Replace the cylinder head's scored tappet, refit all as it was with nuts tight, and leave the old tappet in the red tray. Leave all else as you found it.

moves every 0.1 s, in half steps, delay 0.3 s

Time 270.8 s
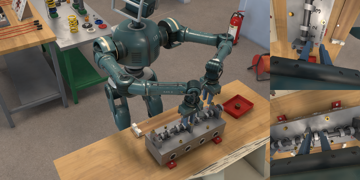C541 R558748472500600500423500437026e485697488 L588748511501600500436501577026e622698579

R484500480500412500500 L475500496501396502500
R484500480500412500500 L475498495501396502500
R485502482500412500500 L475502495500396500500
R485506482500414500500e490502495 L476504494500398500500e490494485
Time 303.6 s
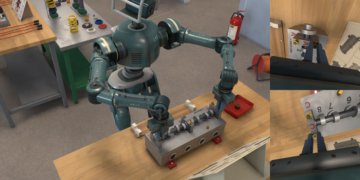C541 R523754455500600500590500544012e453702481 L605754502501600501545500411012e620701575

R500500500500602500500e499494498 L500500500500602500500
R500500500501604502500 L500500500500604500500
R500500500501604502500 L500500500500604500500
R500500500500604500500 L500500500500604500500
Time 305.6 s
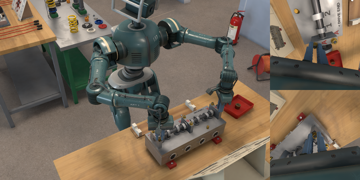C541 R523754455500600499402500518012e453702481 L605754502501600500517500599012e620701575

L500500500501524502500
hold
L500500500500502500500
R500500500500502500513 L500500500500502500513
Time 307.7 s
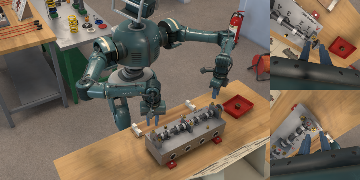C541 R512740471500600500402500481026e439697483 L598741519500600500559500581026e626696588

R460484553503440501500 L474484561
R474490533503460501500e477490508 L482490539
R489496517503480501500e491492503 L492496518
hold
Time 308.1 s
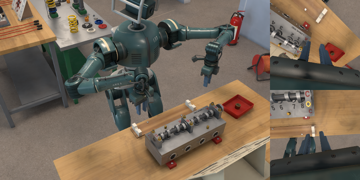C541 R502735485500600499428499430026e428697486 L591736536501600499559500581026e629695600

R500502500500500500500 L500500500502500499500
L500500500
L500500500
hold
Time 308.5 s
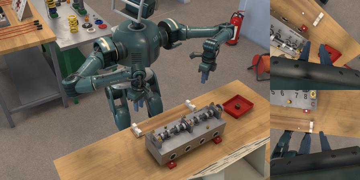C541 R500735487500600500435500424026e427696486 L590735538501600500559500581026e629694601

hold
hold
hold
hold
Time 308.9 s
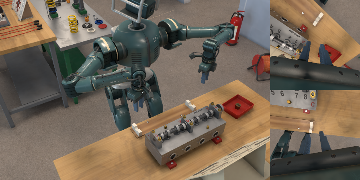C541 R500735487500600500435500424026e427696486 L590735538501600500559499581026e629694601

hold
hold
hold
hold
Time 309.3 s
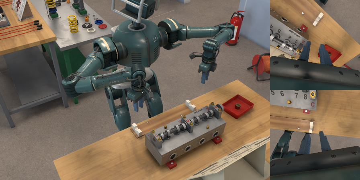C541 R500735487500600500435500424026e427696486 L590735538501600500559499581026e629694601

done
